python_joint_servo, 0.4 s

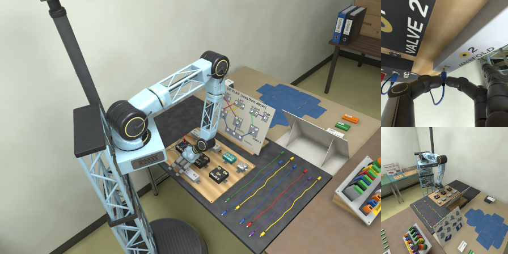R joints -21 80 -2 118 -100 -39 -116, 283 247 71, -54 44 -72, -64 -76 2, 5, tips 0 -16 158, 30 94 177, 0 12 161, -30 94 177. Torso joints 840. Camera 100 -960 1393, 17 74 -66, 94 -32 -11
arm.servo_j([-0.363, 1.402, -0.031, 2.068, -1.738, -0.680, -2.032])
arm.gripper.move(0.005)
arm.move_thumb(0.000, -0.016, 0.158)
arm.move_index(0.030, 0.094, 0.177)
arm.move_middle(0.000, 0.012, 0.161)
arm.move_ring(-0.030, 0.094, 0.177)
torso.move(0.840)

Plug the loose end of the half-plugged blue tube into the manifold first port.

arm.servo_j([-0.362, 1.415, -0.030, 2.056, -1.735, -0.678, -2.035])
arm.gripper.move(0.000)
arm.move_thumb(0.000, -0.008, 0.154)
arm.move_middle(0.000, 0.000, 0.154)
arm.move_ring(-0.030, 0.095, 0.176)
